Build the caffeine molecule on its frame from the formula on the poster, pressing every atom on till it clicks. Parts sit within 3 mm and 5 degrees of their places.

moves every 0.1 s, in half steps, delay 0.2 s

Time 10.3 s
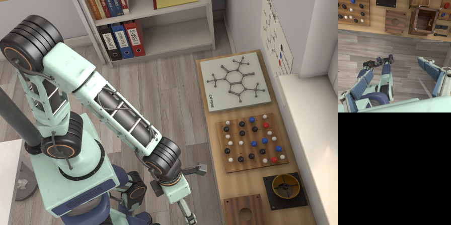C555 R466749339500600500544500410138e413618372

hold
B501501500
B503505500
B506510500
B509515500
B512519500
B515523500
B517527500
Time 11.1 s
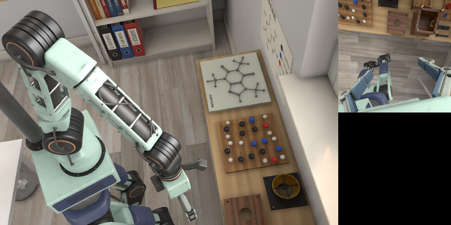C555 R467749345500600501544501410138e414618379

B519530500
B521533500
B522535500
B523537500
B524537500
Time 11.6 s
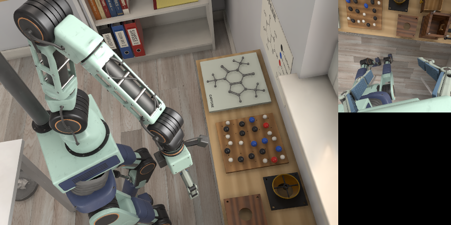C555 R469749363500600500544501410138e417618399

B524537500
B523536500
B522536500
B521534501
B520531501
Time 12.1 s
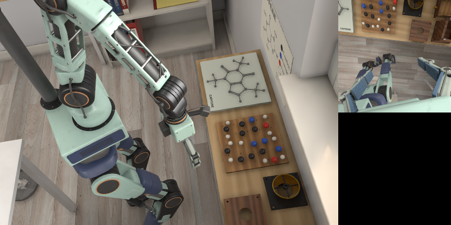C555 R472749387500600500544500410138e419618423

B518528500
B515525500
B513521500
B511516500
B508512500
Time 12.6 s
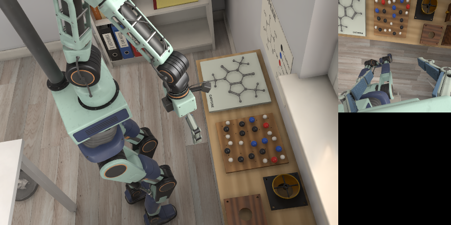C555 R474749406500600500544500410138e421618440

B504507500
hold
hold
hold
hold
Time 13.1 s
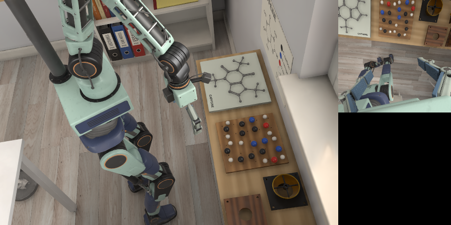C555 R475749411500600500544500410138e422618444

R502500501500500500460
R512504503500502500460
R525510509500502500460
R545520516501504498460
R565528520501508498460
